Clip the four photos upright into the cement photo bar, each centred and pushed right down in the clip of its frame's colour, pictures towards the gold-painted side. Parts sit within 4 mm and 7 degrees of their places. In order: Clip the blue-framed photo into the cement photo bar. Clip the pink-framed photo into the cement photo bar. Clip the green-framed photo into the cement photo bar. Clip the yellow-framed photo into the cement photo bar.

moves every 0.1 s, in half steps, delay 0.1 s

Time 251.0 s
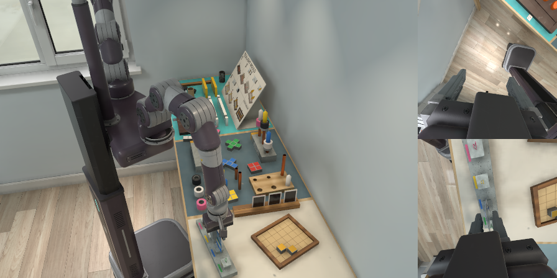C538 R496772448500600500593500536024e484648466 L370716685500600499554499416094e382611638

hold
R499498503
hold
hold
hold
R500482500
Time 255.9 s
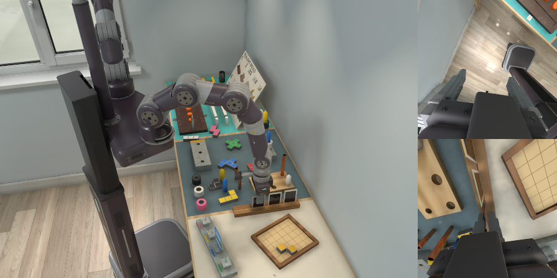C538 R540782502500600500516500401012e515660507 L370716685500600499554499416094e382611638

hold
R500498500500500500497
hold
hold
hold
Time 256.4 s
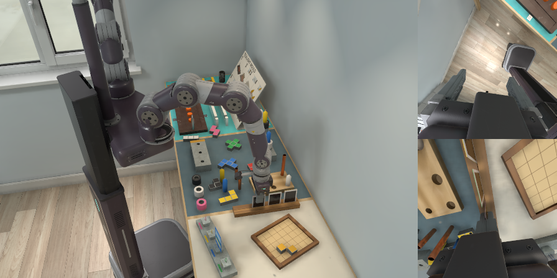C538 R540782502500600500516500401005e515660507 L370716685500600499554499416094e382611638

R499486498500500500497
R499468498
R499442498
R497420499500496500505
R495400498500478500500
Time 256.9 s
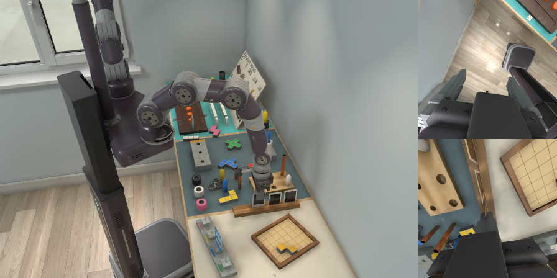C538 R540773502500600500516500401004e512650508 L370716685500600499554499416094e382611638

R489394497501456502500
R474396490501442502500
R458404482501436502500e450414493 Le500502500
R435424474501432502500
R417448466501432502500
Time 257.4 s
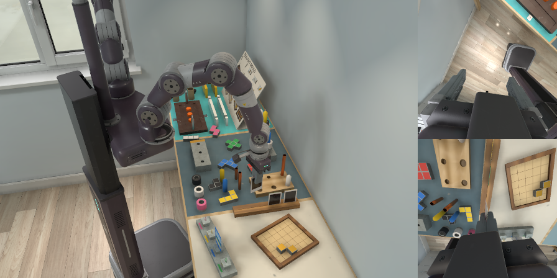C538 R533748499501600500556499417004e499628507 L370716685500600499554499416094e382611638

R402472461501432502500
R397488459500432500500
R394498458500432500500
R397500459498432501500
R395502460498432501500
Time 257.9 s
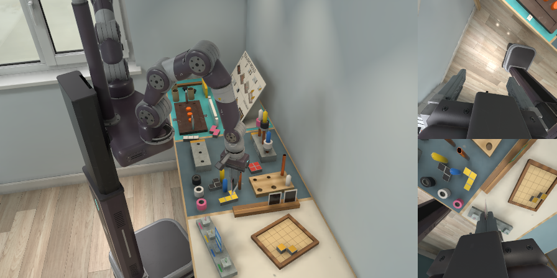C538 R508743490501600501593499464004e486620499 L370716685500600499554499416094e382611638

R398508461499432503500
R409532464499432503500
R423558470498434501500
R450572480500444500500e491564459 Le500498500
R476570490500460500500
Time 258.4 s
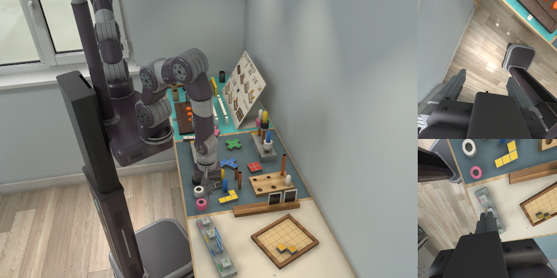C538 R485751482500600500598500522004e480627486 L370716685500600499554499416094e382611638

R493552495498476501500
R497532499
R498516501500498500500
hold
hold
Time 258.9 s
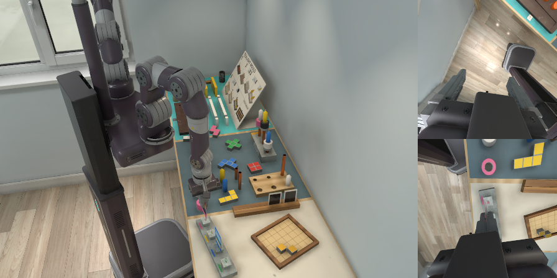C538 R484762481500600500593500536004e478636487 L370716685500600499554499416094e382611638

hold
hold
hold
hold
R501500502
hold
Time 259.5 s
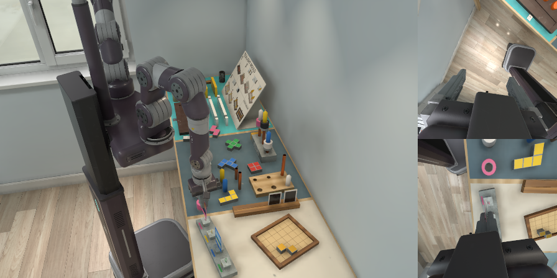C538 R484762481500600500593500536004e478636487 L370716685500600499554499416094e382611638

hold
hold
R500506500
R503512501
R504516503
R503518501
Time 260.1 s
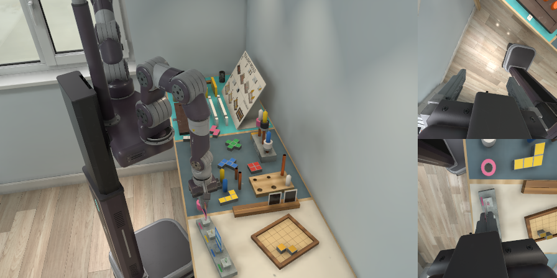C538 R484764481500600500593500536004e478638487 L370716685500600499554499416094e382611638

R501522502
R500522500
R500520500
R500520500
R502518499
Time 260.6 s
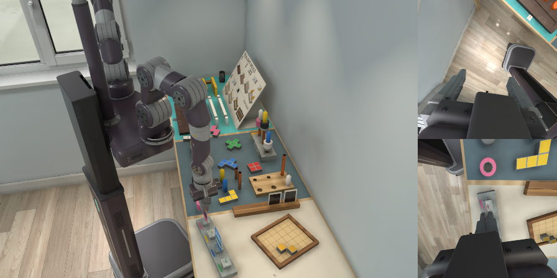C538 R484770481500600500593500536004e479644487 L370716685500600499554499416094e382611638

R502514499
R500506500
hold
R499502498
hold
hold
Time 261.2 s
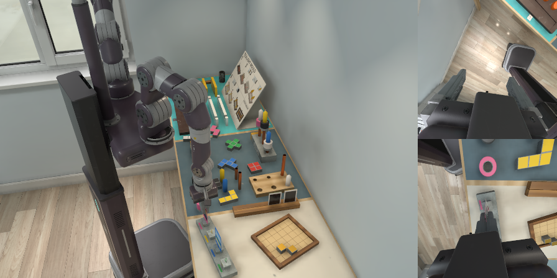C538 R484771481500600500593500536004e479645487 L370716685500600499554499416094e382611638

hold
R501500497500500500520
hold
hold
hold
hold
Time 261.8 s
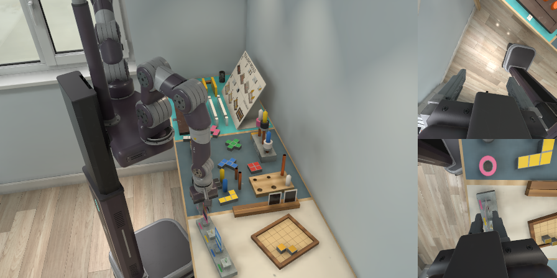C538 R485771481500600500593500536024e479645487 L370716685500600499554499416094e382611638

hold
R500482500
R501462502500502500500
R508436502500512500500
R517422506500524500500
R543434519500540500500e541434511 Le500502500
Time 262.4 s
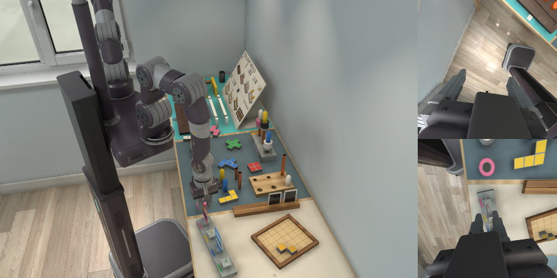C538 R486762481500600500595500531024e479634489 L370716685500600499554499416094e382611638

R570458532501554502512e568458519 Le500504500
R586482539501560502500e565486535
R592494542501564502500e551502547
R592496542500564500500e539508549
R592496542500564500500e538510543
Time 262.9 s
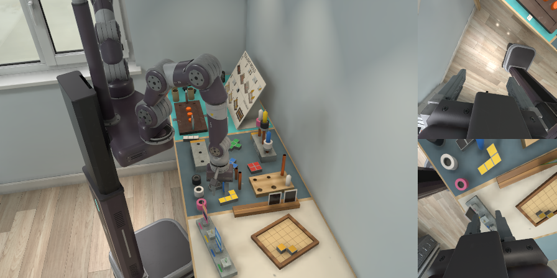C538 R505754489499600500598500482036e493629498 L370716685500600499554499416094e382611638

R592498542500564500500e540514542
R594500541502564499500e539518538
R592500542501564497500
R594500541501564497500
R592500542500564500500
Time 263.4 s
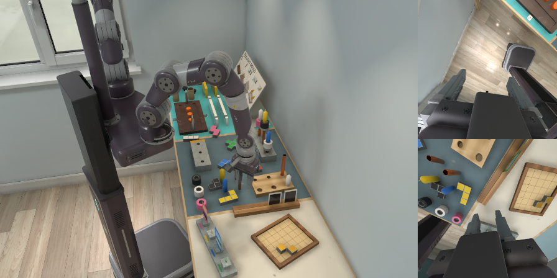C538 R528754500500600499573500432036e502633508 L370716685500600499554499416094e382611638

R592502542500564500500
R590510541502562499500
R585520537502560499500
R564534528502548499500
R544544521501536497500
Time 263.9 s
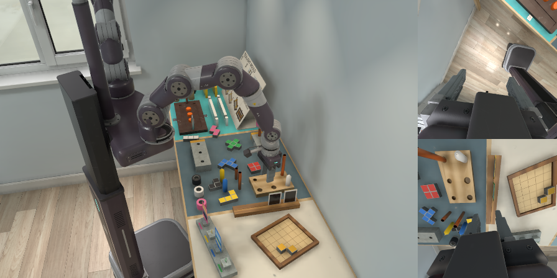C538 R551757509499600500527500404036e512645514 L370716685500600499554499416094e382611638

R522540511501518497500
R509530504
hold
R497504499500500500500
hold
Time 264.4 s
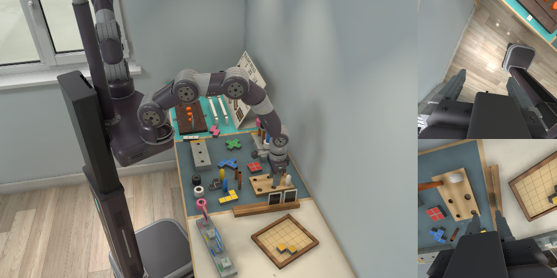C538 R556764512500600500516500401036e515651515 L370716685500600499554499416094e382611638

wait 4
R498498497
hold
hold
hold
R499504489
